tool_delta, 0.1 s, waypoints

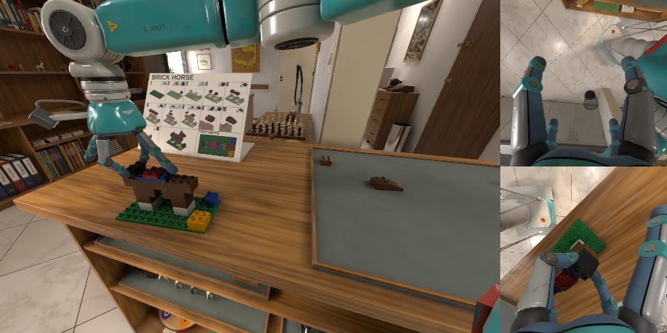R -231 166 312, 0 100 -1, 20 1 98, 24, tips 0 -18 122, 98 0 107, 0 20 122, -89 0 115. L -399 -213 -93, 1 100 0, 82 0 58, 126, tips 0 73 123, 73 0 123, 0 -73 123, -73 0 123. Base. Head -35 28. Camera 1095, 0 46 89, 100 0 0

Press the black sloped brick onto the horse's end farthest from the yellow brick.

R500500511499501499486t500528480i499500500m500460468r496500497 L501501500500500500500 B500500500 E505500
